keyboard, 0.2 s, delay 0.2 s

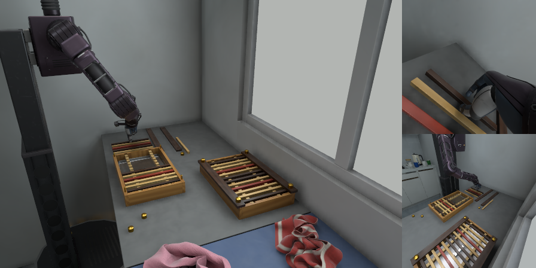R -386 594 1367, 0 100 0, -37 0 93, 10, tips 12 23 104, 13 55 105, 6 36 63, -8 34 55, -18 33 50. Base. Camera 614, 0 38 92, 100 1 0

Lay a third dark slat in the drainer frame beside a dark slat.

> x5 thumb 0 4 0 index 0 -4 0
